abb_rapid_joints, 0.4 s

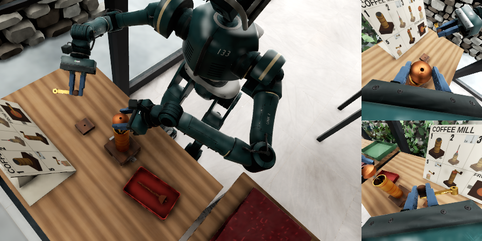R joints 18 56 -3 118 -106 64 -8, 506 -274 1002, 68 48 -56, 59 -81 1, 20. L joints 82 27 -77 104 -101 50 8, 488 -75 1024, 29 -72 -63, -93 -37 0, 53. Torso joints 362. Base. Camera 769 242 1754, -49 -19 -85, -60 78 17
T_ROB_R: MoveAbsJ [18.4,56.0,-3.0,118.1,-106.5,63.5,-7.6], vmax, fine, tool0;
T_ROB_R: g_MoveTo 20.3;
T_ROB_L: MoveAbsJ [82.2,27.5,-77.3,103.5,-101.2,49.7,8.4], vmax, fine, tool0;
T_ROB_L: g_MoveTo 53.4;
Set_torso [361.5];
Set_base [0.0,0.0,0.0];

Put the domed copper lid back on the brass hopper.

T_ROB_R: g_MoveTo 0.0;
T_ROB_L: MoveAbsJ [80.9,27.5,-77.5,103.1,-101.6,48.4,8.0], vmax, fine, tool0;
T_ROB_L: g_MoveTo 43.5;
